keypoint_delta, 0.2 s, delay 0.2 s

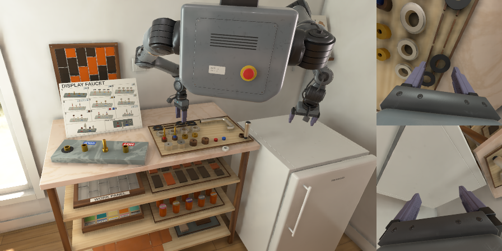R 594 578 1145, 11 88 46, -97 0 23, 94. L -15 716 1401, 3 100 -7, -50 7 86, 65. Base. Camera 766, 2 48 88, 100 -4 0

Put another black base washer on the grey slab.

R500500500 L498517499 B500500500
